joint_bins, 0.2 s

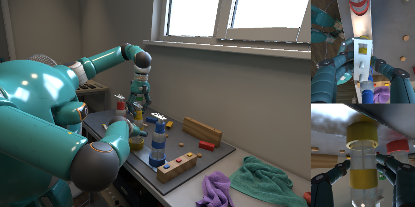R joints 85 33 -83 116 -143 32 135, 355 187 97, 16 83 -53, -98 19 0, 50, tips 0 -34 145, 12 33 147, -12 33 147. L joints 111 77 -82 124 -68 86 106, 357 194 207, -3 0 -100, 81 59 -2, 26, tips 0 22 145, 12 -20 146, -12 -22 146. Torso joints 474. Base. Camera 469 -603 510, -4 95 -31, 99 7 8

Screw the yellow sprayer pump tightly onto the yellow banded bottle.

128 128 128 128 128 128 128 71 128 128 128 128 128 128 128 128 128 120 125 139 128 125 135 41 23 128 128 128 128 128 128 128 128 128 128 128 128 128
